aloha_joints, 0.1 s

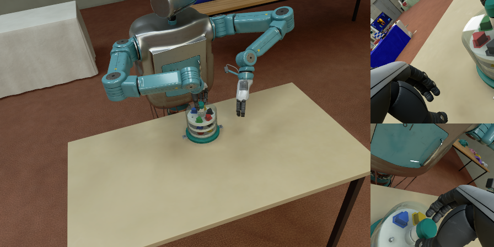R joints 103 25 -88 95 126 -77 -67, 411 -23 161, -1 0 -100, -69 72 1, 41, tips 15 19 124, 24 75 125, 6 75 125. L joints 116 50 -113 125 60 -50 57, 484 135 111, 0 0 -100, -85 53 0, 29, tips 15 -24 124, 24 -69 125, 7 -69 125. Torso joints 234. Base. Camera 1399 -414 941, -74 23 -64, 38 92 -10
[2.029, 0.866, -1.979, 2.189, 1.044, -0.873, 0.993, 0.31, 0.015, -0.024, 0.124, 0.024, -0.069, 0.125, 0.007, -0.069, 0.125, 1.792, 0.432, -1.532, 1.655, 2.195, -1.339, -1.163, 0.43, 0.015, 0.019, 0.124, 0.024, 0.075, 0.125, 0.006, 0.075, 0.125, 0.234, 0.000, 0.000, 0.000]

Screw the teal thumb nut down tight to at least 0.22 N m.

[2.029, 0.866, -1.979, 2.188, 1.045, -0.872, 0.992, 0.31, 0.015, -0.025, 0.124, 0.024, -0.069, 0.125, 0.007, -0.069, 0.125, 1.793, 0.429, -1.533, 1.654, 2.194, -1.342, -1.165, 0.43, 0.015, 0.019, 0.124, 0.024, 0.075, 0.125, 0.006, 0.075, 0.125, 0.234, 0.000, 0.000, 0.000]
